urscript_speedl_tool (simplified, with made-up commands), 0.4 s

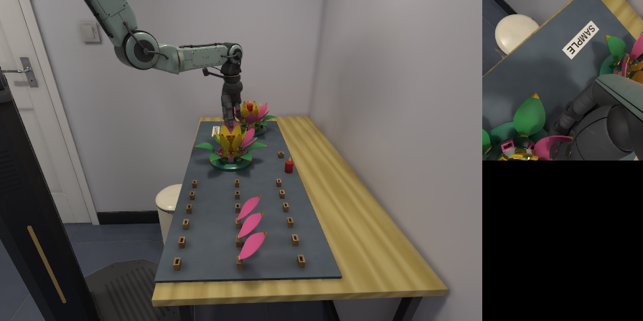R -39 381 1018, 12 82 -56, -9 57 81, 0, tips 19 47 149, 31 62 150, 8 63 150, -14 52 68. Base. Camera 509, 0 47 88, 100 0 0

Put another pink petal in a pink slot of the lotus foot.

speedl(in_tool([0.001, 0.004, 0.006, 0.00, 0.00, 0.08]), a=5)
rq_move(255)
set_thumb([0.000, 0.000, 0.000])
set_index([0.000, 0.000, 0.000])
set_middle([0.000, 0.000, 0.000])
set_ring([0.000, 0.000, 0.000])
set_base([0.000, 0.000, 0.000])
